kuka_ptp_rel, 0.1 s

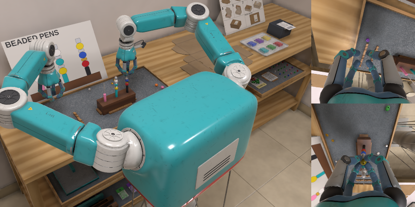R joints 111 42 -85 92 111 -86 -61, 463 -80 182, 1 -1 -100, -67 74 -1, 12, tips 0 -12 123, 13 0 123, 0 13 123, -13 0 123. L joints 92 54 -71 83 -82 94 16, 538 229 147, -1 -1 -100, 84 -55 0, 24, tips 0 19 123, 19 0 123, 0 -19 123, -18 0 123. Torso joints 336. Base. Camera -418 564 930, 56 -52 -65, -65 -76 6

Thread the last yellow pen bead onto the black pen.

R: PTP_REL {A1 -0.28, A2 -0.01, A3 -0.09, A4 0.21, A5 -0.27, A6 0.26, A7 0.12}
R: GRIP(0.0)
L: GRIP(24.0)
